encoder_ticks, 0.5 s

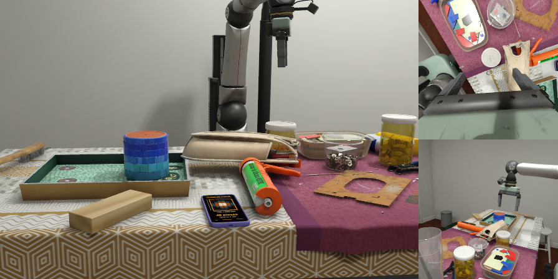R joints -8 5 2 82 3 92 118, 463 81 1045, 1 5 -100, 95 -31 0, 110. Torso joints 285. Base. Camera 1712 -253 1070, -98 10 -19, 10 100 0
1960,2101,2067,2985,2080,3092,3385,110,285,0,0,2048

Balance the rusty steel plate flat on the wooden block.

1960,2101,2067,2985,2080,3092,3385,110,285,0,16,2048
